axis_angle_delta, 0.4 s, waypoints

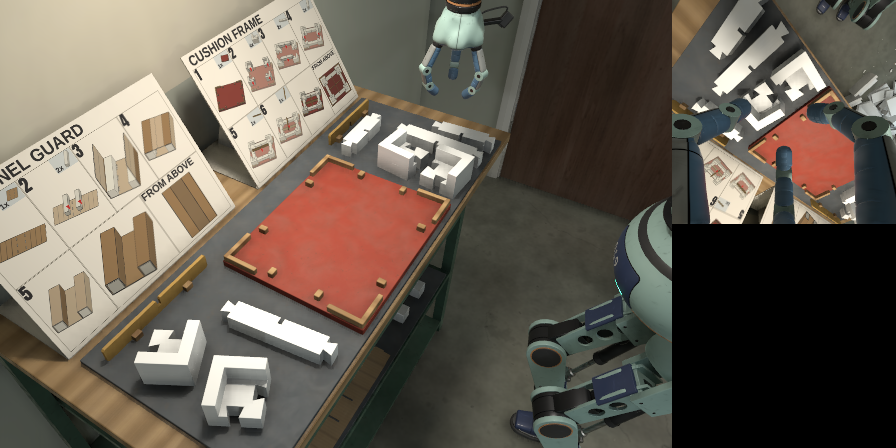R 418 -153 225, 0 0 -100, 0 100 0, 57, tips 0 -43 147, 29 17 147, -29 17 147. Base. Camera 409 811 782, 17 -69 -70, -97 -23 -1

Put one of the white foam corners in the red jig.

position: 0.1 0.0 0.0; rotation: -0.74 0.67 -0.01 0.1; gripper: 3.3; thumb: 0.0 1.5 -0.2; index: -1.5 -0.8 -0.4; middle: 1.5 -0.8 -0.4
base: 4.3 5.5 -4.6
